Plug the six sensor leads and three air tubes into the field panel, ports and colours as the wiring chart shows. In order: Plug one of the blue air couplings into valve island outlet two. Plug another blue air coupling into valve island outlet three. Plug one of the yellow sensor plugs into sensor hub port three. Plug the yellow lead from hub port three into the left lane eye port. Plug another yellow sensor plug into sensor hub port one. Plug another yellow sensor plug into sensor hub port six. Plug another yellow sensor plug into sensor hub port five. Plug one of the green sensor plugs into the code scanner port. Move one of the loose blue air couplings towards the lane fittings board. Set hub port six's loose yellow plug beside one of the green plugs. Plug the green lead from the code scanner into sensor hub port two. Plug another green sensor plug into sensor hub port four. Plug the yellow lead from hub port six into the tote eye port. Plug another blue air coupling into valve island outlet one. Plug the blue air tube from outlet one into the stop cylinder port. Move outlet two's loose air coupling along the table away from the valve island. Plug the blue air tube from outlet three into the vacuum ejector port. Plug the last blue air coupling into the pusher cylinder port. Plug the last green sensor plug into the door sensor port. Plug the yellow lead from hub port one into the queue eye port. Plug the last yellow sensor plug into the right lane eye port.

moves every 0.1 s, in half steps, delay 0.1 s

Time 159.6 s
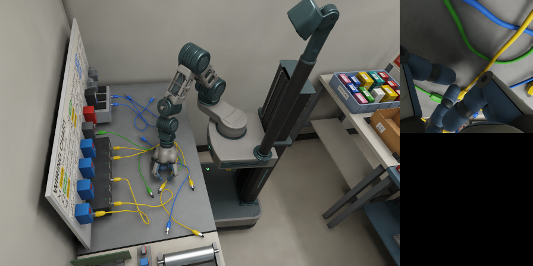C551 R488768406500591458571470437039t500469628i476500598m500527653r471500654e510650468

Rm500501502r500500502
Rm500500502r500500502
Rm500501502
Rm500501502
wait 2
R496482498502492500500
R492462497502484500500
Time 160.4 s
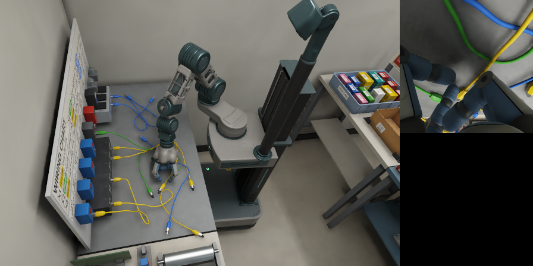C551 R488767406501591458573470438043t500469628i476500598m500531658r469500658e511650469

R479458491502476500500
R467464484502468500500
R456472479502464500500
R452480475500464500500
R450486475500466500500
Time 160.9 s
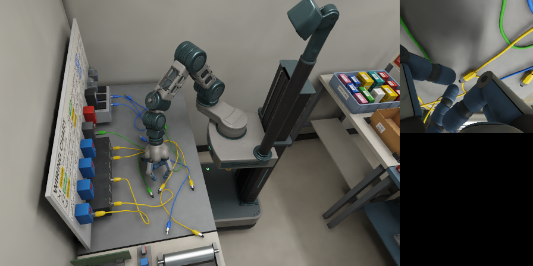C551 R480758402511591461586472458043t500469628i476500598m500531658r469500658e507650469

R450490473500466498500
R452492473498468498500
R454494477498472500500
R469496484498480500500
R483498489
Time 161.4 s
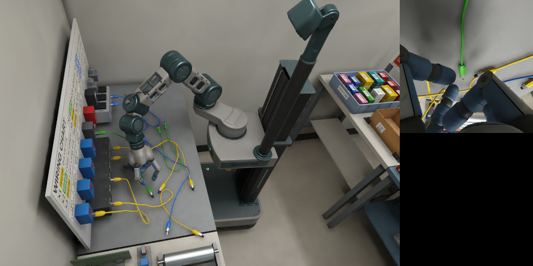C551 R468755396522591465594471485043t500469628i476500598m500531658r469500658e494657462

R494498496498498500500
R498498500
R500500500500500500500
hold
R500504500
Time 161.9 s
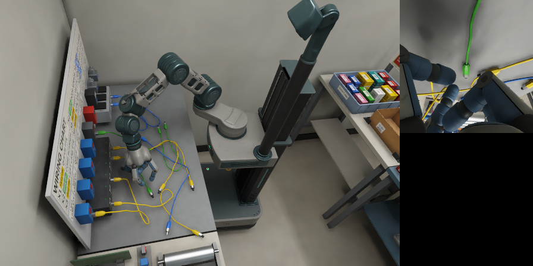C551 R467755395524591465595471487043t500469628i476500598m500531658r469500658e491659461

R504518496
R507536489500502500500
R509548485
R509550487500502500500
R505540492
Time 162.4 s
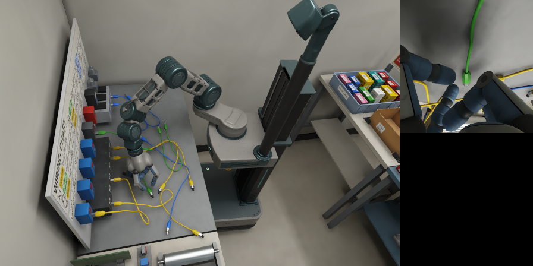C551 R468763392524591465595470487043t500469628i476500598m500531658r469500658e490661458

R504526496
R502514498
R502508500
hold
hold
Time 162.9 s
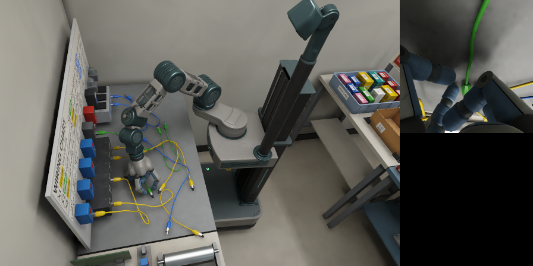C551 R469769391524591465594470486043t500469628i476500598m500531658r469500658e488664455

hold
Rm500495501r505500501
Rm500488495r512500495
Rm500488495r512500495
Rm500488495r512500495
Rm500488494r512500494
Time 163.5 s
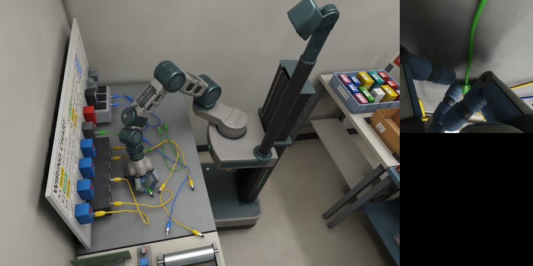C551 R469769391523591465594470486034t500469628i476500598m500522655r478500655e488664455

Rm500488494
hold
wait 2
R498482504
R496464506
R495458508502502500500
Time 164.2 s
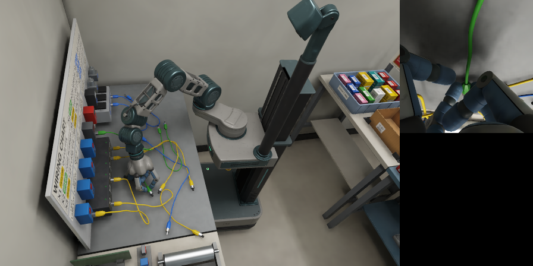C551 R468766392523591465595471486033t500469628i476500598m500521654r479500654e489663456

R494462506502506500500
R494470504504512500500
R496478504506518500500
R496482502510524499500
R498482500510530499500
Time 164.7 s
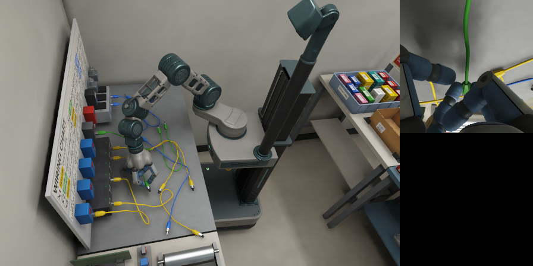C551 R467758394519592466592471475033t500469628i476500598m500521654r479500654e492658459

R498482498510534499500
R496484496510534501500
R496488494510536501500
R497488492508536501500
R497488490508536501500
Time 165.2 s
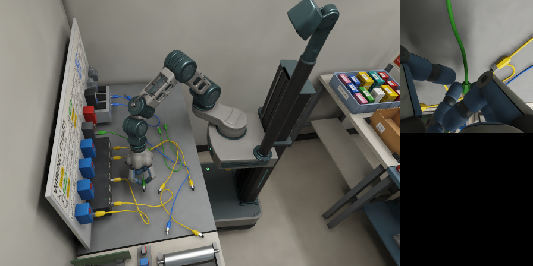C551 R466754393508595470577475441033t500469628i476500598m500521654r479500654e499653458

R495488490508536503500
R495490488506536504500
R497492486504536504500e515498491
R495494486504536504500e516500493
R495494486504536504500
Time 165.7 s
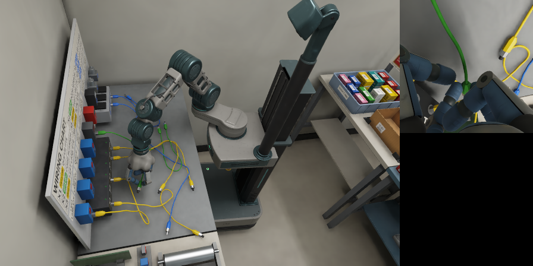C551 R464751390497597474556480419033t500469628i476500598m500521654r479500654e503651456

R493496486502538504500
R493498486500538504500
R493500486500536504500
R493500486500536506500
R491502487500536506500
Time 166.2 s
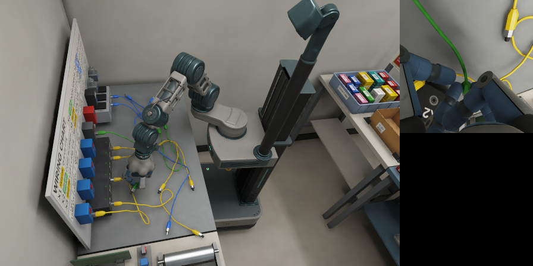C551 R462751386484597479522483404033t500469628i476500598m500521654r479500654e506651451

R491504487498536506500
R489504487496536506500
R489506489496536506500
R491506491496536506500
R489508491497536508500
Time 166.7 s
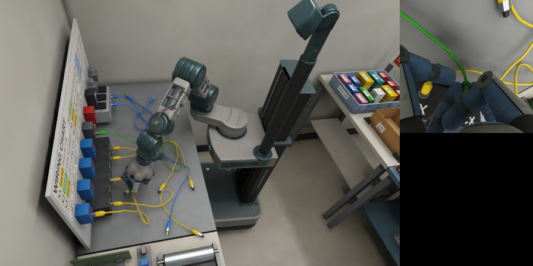C551 R459752383473595484489481403033t500469628i476500598m500521654r479500655e507652445

R489508491495536508500
R489508491495536508500
R487508491493534509500
R485508493493530509500
R484508495494524506500
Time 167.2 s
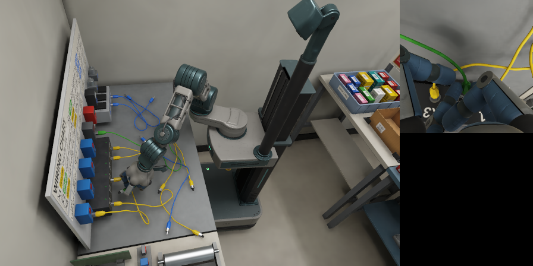C551 R455754381462592489460473412033t500469628i476500598m500520654r479500655e508654439

R484506495496518504500
R484504495498512504500
R486502497498506502500
hold
R498500500
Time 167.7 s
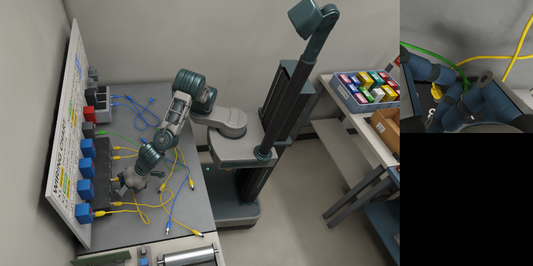C551 R451755380459591491452470417033t500469628i476500598m500520654r479500655e507656436

hold
R500500500500502502500
hold
R500500500500500500500
hold
R500500500
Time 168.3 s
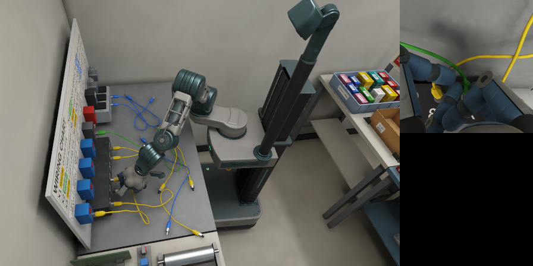C551 R451755380458590492452470418033t500469628i476500598m500520654r479500655e507656436

hold
hold
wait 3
R496498498500506500500
R492498497498510500500
R492500495498508500500
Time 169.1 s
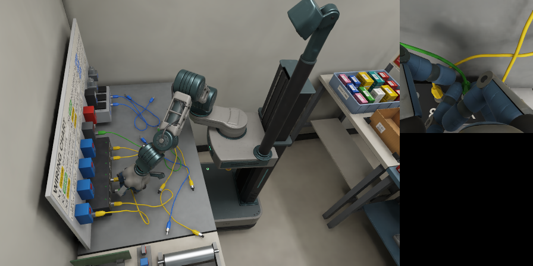C551 R451755379458590493450470419033t500469628i476500598m500520654r478500655e507656435

R492500497
R492498499
R494500498
R496500498
hold
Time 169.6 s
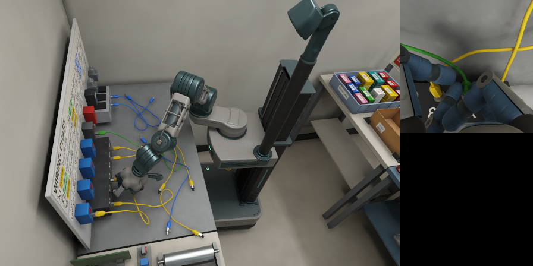C551 R449755379458590493448470420033t500469628i476500598m500520654r479500654e506657434

hold
R492500501
R488500499
R486502499
R486502497
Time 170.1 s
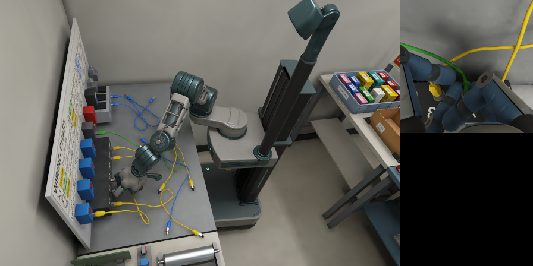C551 R448755379458590493448470420032t500469628i476500598m500520654r479500654e506657434

R486500497500502502500
R484500497
R480500497
R480502497500500500500
hold
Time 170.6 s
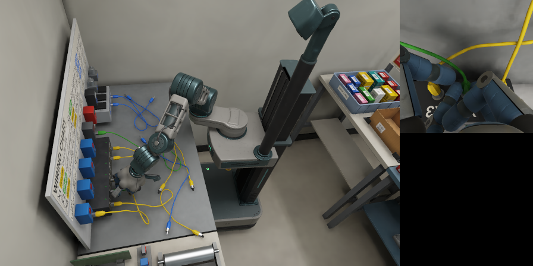C551 R446756378458590494448470420032t500469628i476500598m500519653r479500654e505658433

hold
R492500499
R498500500
R498500502
hold
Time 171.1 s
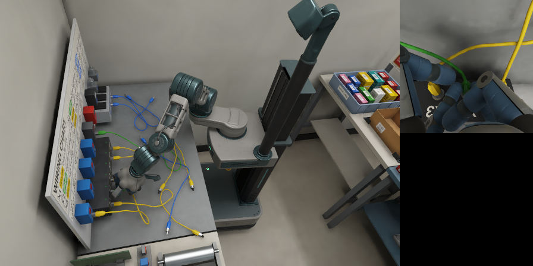C551 R446756378457590494448470420032t500469628i476500598m500520653r479500654e505658433

hold
Rm500505499r495500499
hold
Rm500505499r495500499
Rm500505499r495500499
Rm500505499r493500500
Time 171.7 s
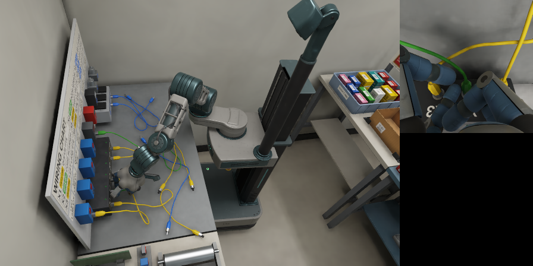C551 R446756379457590494448470420037t500469628i476500598m500525652r474500653e505658433

Rm500508501r495500502
Rm500503503r499500502
Rm500498502r503500502
Rm500496502r502500502
Rm500499502
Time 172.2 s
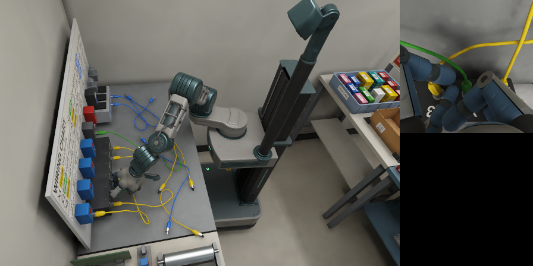C551 R446756379457590494448470420040t500469628i476500598m500528655r470500656e505658433

Rm500501502r499500502
Rm500502502
R504496500
R521484507500502498500m500501501
R541472513500506498500
R562458520500514498500
R576450523500522494500
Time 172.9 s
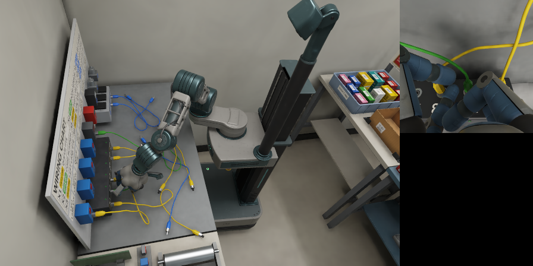C551 R450752380458591494446470422043t500469628i476500598m500531657r469500657e508655435

R582448524497528492500
R584450528499532492500e536478530
R580452532499536492500e532482530
R575456541499538492500e526482530
R562470556502538494500e523484541
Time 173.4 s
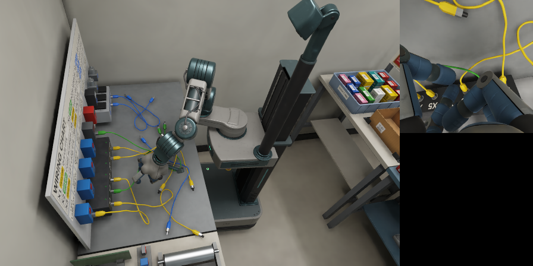C551 R472739387463593503426472439043t500469628i476500598m500531657r469500657e518647444

R547484573502538494500
R528500584502538496500
R514516591502538496500
R506524592504538496500
R503526594504538496500
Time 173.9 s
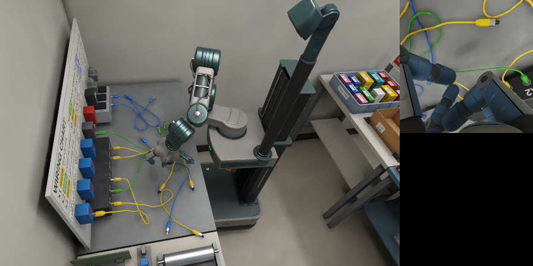C551 R483736407469594514408475468043t500469628i476500598m500531657r469500657e522644457

R500528592504538498500
R500530592502538500500
R500530592504538500500
R501530594504538500500
R499530594504538502500
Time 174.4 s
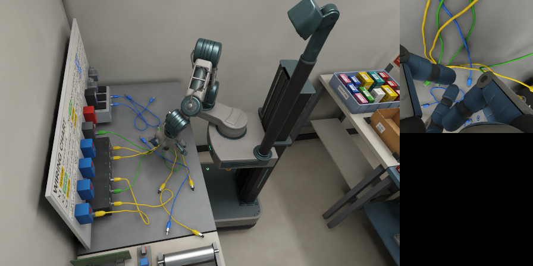C551 R483744433478594526403476502043t500469628i476500598m500531657r469500657e522643468

R499528594506538502500
R501526594506536504500
R500526592506534504500
R500524584506528504500
R499520572504522504500
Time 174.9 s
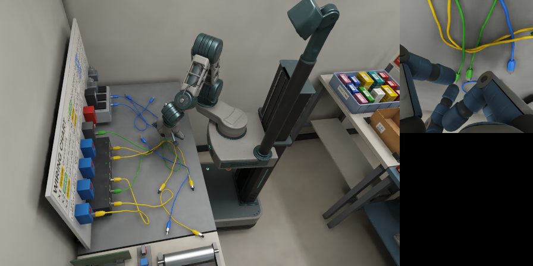C551 R484752459486592537410473534043t500469628i476500598m500531657r469500657e523643475

R501512548504516502500
R502506524502510502500
R499502508
hold
hold
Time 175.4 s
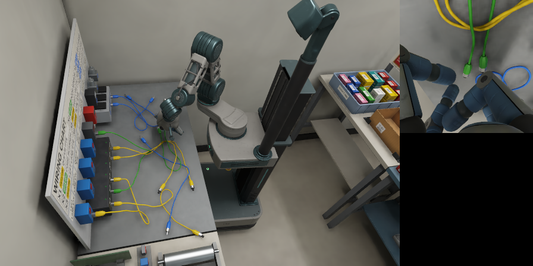C551 R484755470490591541416470545043t500469628i476500598m500531657r469500657e522643478

hold
R495514508500512500500
R489526519498522500500
R488532525498522500500
R490532525498518500500
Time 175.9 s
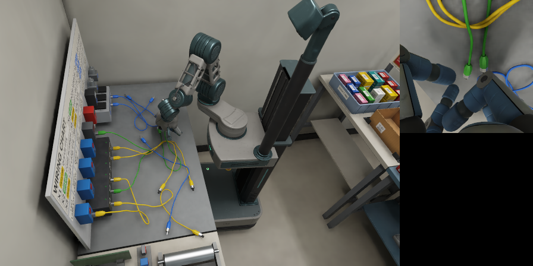C551 R482758472493591541420470551043t500469628i476500598m500531657r469500657e520644476

R491532519498510500500
R495534512
R500532500500500500500
R501524488e491516483
R501514484
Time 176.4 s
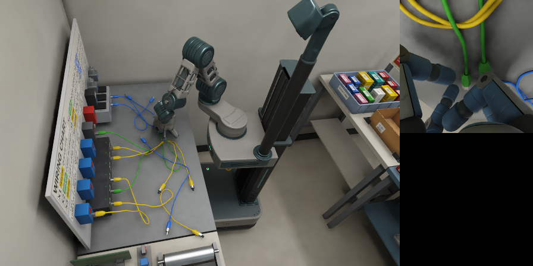C551 R481767476497591541424471558043t500469628i476500598m500531657r469500657e513648473

R501506488
hold
hold
hold
Rm500495501r505500501
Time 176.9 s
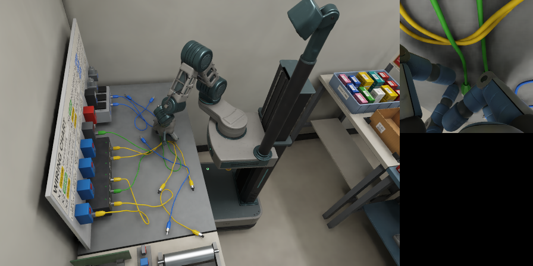C551 R481769474497591541424471558043t500469628i476500598m500531657r469500657e513649471

Rm500493499r508500499
Rm500488495r512500495
Rm500488495r512500495
Rm500488495r512500495
Rm500488494r512500494
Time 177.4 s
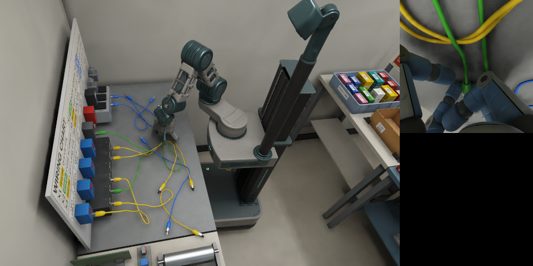C551 R481769474497591541424471558034t500469628i476500598m500522655r478500655e513649471

hold
hold
hold
R503480492500498500500r511500495
R505460484498494498500
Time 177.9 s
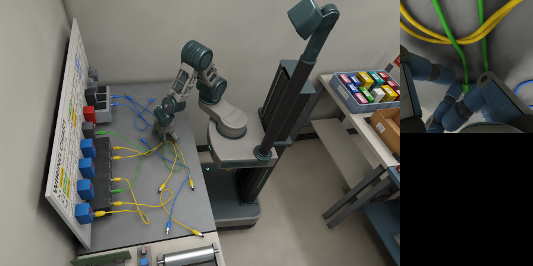C551 R481767473496591541424471558033t500469628i476500598m500521655r479500655e514649471

R506450474496486498500
R505448464496480496500
R507452451496472496500
R508460445494468496500
R510468441494466496500
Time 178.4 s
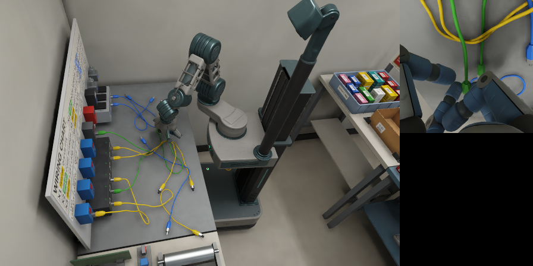C551 R483755464491593536414475544033t500469628i476500598m500521655r479500655e520644476

R510472439494464496500
R510474439494464496500
R508474441494464498500
R508474441496464498500
R508476439496462498500
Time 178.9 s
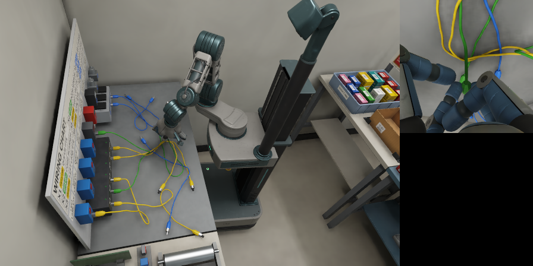C551 R485748447483595526403479514033t500469628i476500598m500521655r479500655e524642478

R506478439496462500500
R506478441496464502500
R504480440498464502500
R502482438498464502500
R494488440498464504500
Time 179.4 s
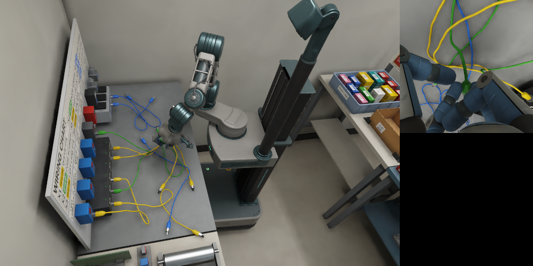C551 R486741429474595515405478477033t500469628i476500598m500521655r479500655e525641474

R484496443498462504500
R470506450498462504500
R461514457500464506500
R453520465501464508500
R448524472501464508500
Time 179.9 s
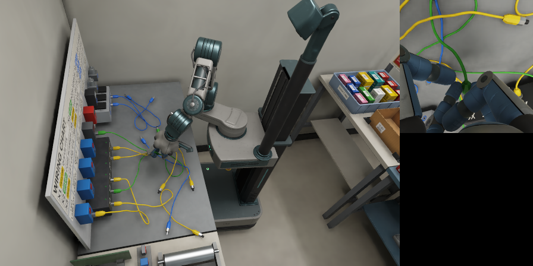C551 R479743416467594506418474449033t500469628i476500598m500521654r479500655e523642468

R444526478501464508500
R443526482501464510500
R441526484501466510500
R439526486501468508500
R435526488501474508500
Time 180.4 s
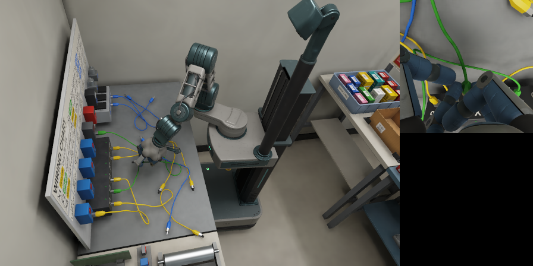C551 R463750410460591496441470425033t500469628i476500598m500521654r479500655e518644461

R433524491501482508500
R433520491500488504500e465526482
R437516490500494502500
R455510493
R477506494
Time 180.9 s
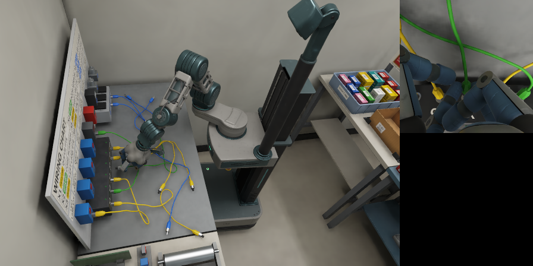C551 R446755407457590491453470417033t500469628i476500598m500521654r479500655e509650456

R492500499
R498500502498500502500
hold
R500500500
hold
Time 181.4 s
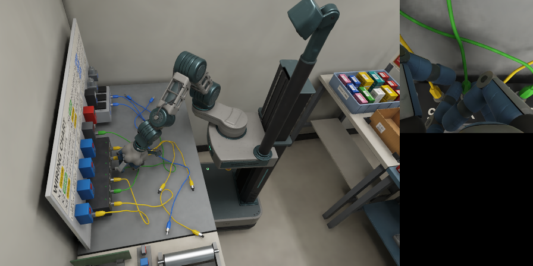C551 R445756406456590490453468418033t500469628i476500598m500521654r479500655e507651455

R496498500500502500500
R494498498
R492500499500502500500
R492500499
R492500499
R492500499
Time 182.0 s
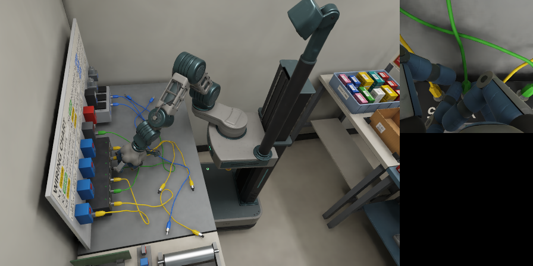C551 R443755406456590491452468418033t500469628i476500598m500521654r479500655e506651454

hold
hold
hold
R494500498500500502500
R488500497
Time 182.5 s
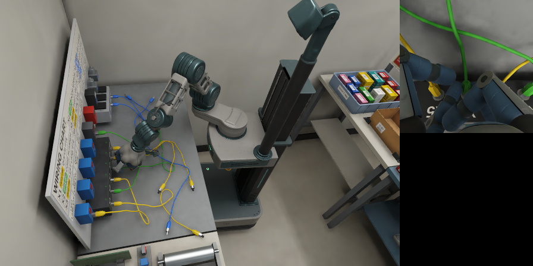C551 R442755406456590491452468418033t500469628i476500598m500521654r479500655e506651454

R486500497
R486500497
R484500497
R482502497
R480500495
